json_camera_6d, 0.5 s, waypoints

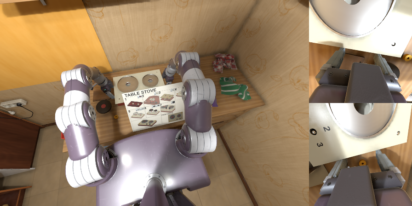R 86 -174 968, -19 34 92, -20 -93 30, 90. L -325 -86 917, 19 42 89, 23 86 -45, 90. Base. Camera 827, 0 -47 -88
{"right": {"position": [0.086, -0.174, 0.968], "rotation": [-0.962, 0.126, -0.241, -0.198, -0.932, 0.303], "gripper": 0.090}, "left": {"position": [-0.325, -0.086, 0.917], "rotation": [0.954, -0.292, -0.066, 0.231, 0.860, -0.455], "gripper": 0.090}, "base": [0.000, 0.000, 0.000]}

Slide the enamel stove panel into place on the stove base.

{"right": {"position": [0.083, -0.172, 0.971], "rotation": [-0.960, 0.122, -0.253, -0.199, -0.932, 0.304], "gripper": 0.090}, "left": {"position": [-0.319, -0.086, 0.921], "rotation": [0.952, -0.297, -0.078, 0.232, 0.863, -0.449], "gripper": 0.090}, "base": [0.000, 0.000, 0.000]}
